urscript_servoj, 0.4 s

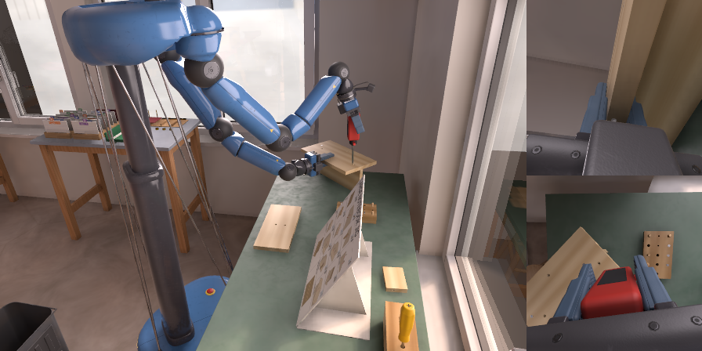R joints -4 35 96 -11 -112 -152, 654 -220 1125, 33 -16 -93, -49 -87 -3, 46. L joints -40 24 39 -114 -50 36, 647 -53 933, 100 8 -1, -1 -1 -100, 19. Torso joints 765. Base. Camera -265 -1304 1648, 38 81 -46, 89 -45 -6
servoj([-0.0633, 0.6076, 1.6828, -0.1944, -1.9515, -2.6598]) # right
rq_move(130) # right
servoj([-0.6924, 0.4171, 0.6888, -1.9882, -0.8695, 0.6212]) # left
rq_move(202) # left
set_torso([0.765])
set_base([0.000, 0.000, 0.0000])

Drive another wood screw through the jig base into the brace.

servoj([0.0926, 0.5206, 1.7168, -0.2388, -1.9166, -2.6834]) # right
rq_move(157) # right
servoj([-0.6914, 0.4157, 0.6892, -1.9957, -0.8704, 0.6424]) # left
rq_move(255) # left
set_base([0.000, 0.000, 0.0001])
